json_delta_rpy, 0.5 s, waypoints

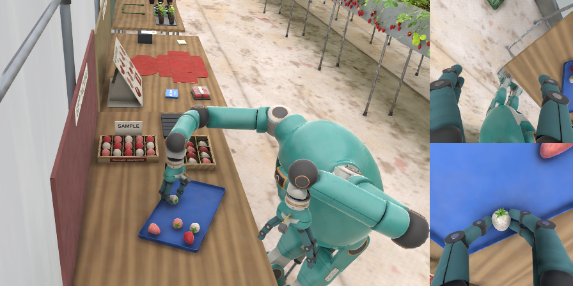R 541 -110 31, 0 0 -100, 89 46 0, 26, tips 0 -23 146, 12 20 147, -12 20 147. L 376 412 225, 0 0 -100, 59 -81 0, 126, tips 0 75 145, 12 -74 147, -12 -74 147. Camera 905 1157 1027, -32 -81 -50, -94 32 8

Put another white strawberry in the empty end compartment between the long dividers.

{"right": {"position": {"x": -5.2, "y": -13.0, "z": 36.6}, "rotation": {"roll": -0.3, "pitch": 0.4, "yaw": 0.5}, "grip": 0.09, "thumb": {"thumb_x": 0.0, "thumb_y": 2.8, "thumb_z": -0.6}, "index": {"index_x": 0.0, "index_y": -1.9, "index_z": -0.6}, "middle": {"middle_x": 0.0, "middle_y": -1.8, "middle_z": -0.5}}, "left": {"position": {"x": -0.1, "y": -0.7, "z": -0.2}, "rotation": {"roll": 0.1, "pitch": 0.1, "yaw": -0.1}}}
